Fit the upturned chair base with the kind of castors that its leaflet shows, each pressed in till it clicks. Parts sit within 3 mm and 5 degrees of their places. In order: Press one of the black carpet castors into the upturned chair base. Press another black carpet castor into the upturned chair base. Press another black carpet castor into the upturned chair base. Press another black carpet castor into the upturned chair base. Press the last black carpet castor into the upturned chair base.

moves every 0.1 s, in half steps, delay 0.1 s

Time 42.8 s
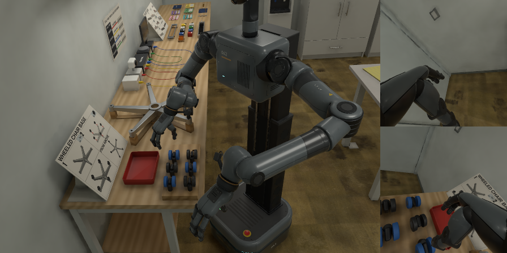C537 R453718512505600503416506445068t516505623i527589625m506589624r487541567e476692611 L496698390500600500581500558096t517513622i529394623m506393625r482393621e600640427

hold
hold
hold
R500504500
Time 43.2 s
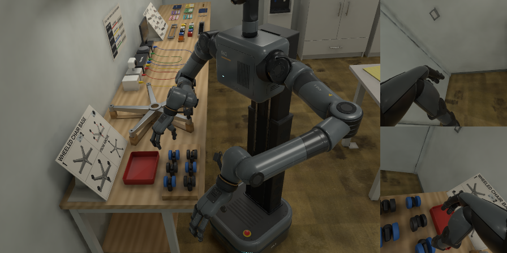C537 R452718512505600503416506445068t516505623i527589625m506589624r487541567e476692611 L496699389500600500581499558096t517513622i529394623m506393625r482393621e600640427

R501510497500502500500
R502516493498508501500
R504520492498516501500
R504524492496524501500
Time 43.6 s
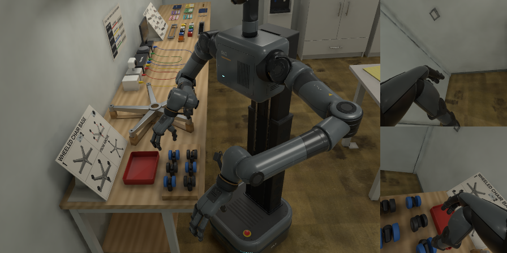C537 R453720511505600503415505448068t516505623i527589625m506589624r487541567e477693611 L496699389500600500581499558096t517513622i529394623m506393625r482393621e600640427

R503526491497530503500
R503528491497534503500
R505526488496534501500
R506524486496534501500
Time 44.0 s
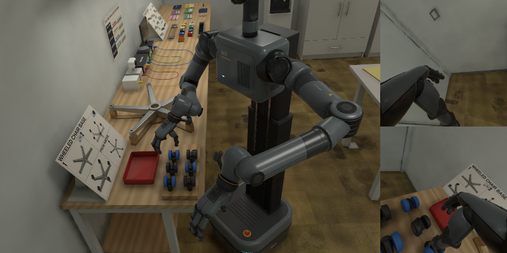C537 R453726509503600499406503467068t516505624i527589625m506589624r487541567e482697606 L496698389500600500581499558096t517513622i529394623m506393625r482393621e600640427

R505522484497534503500
R505522482495534504500
R507522481494532502500e517512461
R505518484496528501500
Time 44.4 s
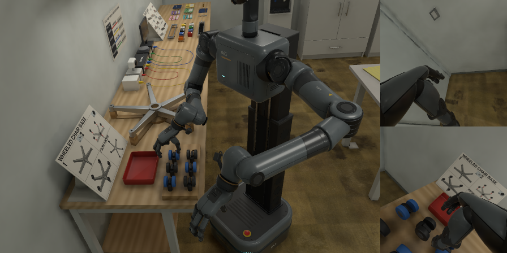C537 R454731506501600496400501492068t516505624i527589625m506589624r487541567e487701598 L496699389500600500581499558096t517513622i529394623m506393625r482393621e600640427

R504514486499522503500
R505512488498512501500
R503510491500504500500
R501508496
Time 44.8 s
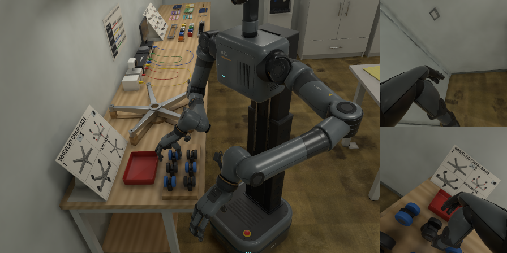C537 R455734502500600493400500508068t516505624i527589625m506589624r487541567e490703592 L496699389500600500581499558096t517513622i529394623m506393625r482393621e600640427

R501504497
hold
hold
hold
R498518501499500498500
